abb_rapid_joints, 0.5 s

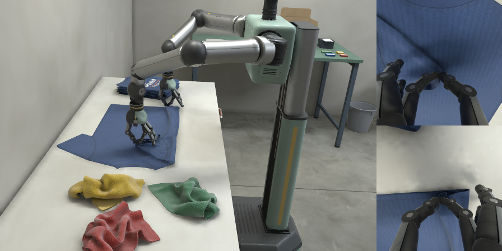R joints 95 41 -121 99 -62 0 -32, 515 -252 836, -1 0 -100, -100 3 1, 0, tips 0 -9 146, 23 78 145, 0 7 148, -23 86 142. L joints 95 29 -122 72 -63 12 -46, 624 260 853, 0 1 -100, 100 -1 0, 0, tips 0 8 146, 23 -77 145, 0 -8 148, -23 -78 145. Torso joints 756. Base. Camera 427 1797 1625, -2 -91 -41, -100 0 5
T_ROB_R: MoveAbsJ [95.3,40.8,-121.2,98.8,-62.0,0.0,-31.7], vmax, fine, tool0;
T_ROB_R: g_MoveTo 0.0;
T_ROB_R: Set_thumb [0.0,-8.9,146.1];
T_ROB_R: Set_index [23.0,77.7,144.9];
T_ROB_R: Set_middle [0.0,7.3,148.0];
T_ROB_R: Set_ring [-23.0,86.5,141.7];
T_ROB_L: MoveAbsJ [94.8,28.9,-121.6,71.7,-63.3,12.3,-45.8], vmax, fine, tool0;
T_ROB_L: g_MoveTo 0.0;
T_ROB_L: Set_thumb [0.0,8.4,145.9];
T_ROB_L: Set_index [23.0,-77.3,145.0];
T_ROB_L: Set_middle [0.0,-8.1,148.1];
T_ROB_L: Set_ring [-23.0,-78.2,144.6];
Set_torso [755.9];
Set_base [0.0,0.0,0.0];

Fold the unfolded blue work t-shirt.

T_ROB_R: MoveAbsJ [94.6,40.1,-121.3,97.2,-61.5,0.1,-32.4], vmax, fine, tool0;
T_ROB_R: Set_thumb [0.0,20.9,127.7];
T_ROB_R: Set_index [23.0,77.8,144.9];
T_ROB_R: Set_middle [0.0,-35.6,116.8];
T_ROB_R: Set_ring [-23.0,88.5,140.2];
T_ROB_L: MoveAbsJ [92.5,26.0,-122.3,65.5,-61.9,13.7,-48.0], vmax, fine, tool0;
T_ROB_L: Set_thumb [0.0,-20.8,127.5];
T_ROB_L: Set_index [23.0,-77.4,144.9];
T_ROB_L: Set_middle [0.0,34.5,116.7];
T_ROB_L: Set_ring [-23.0,-78.8,144.4];
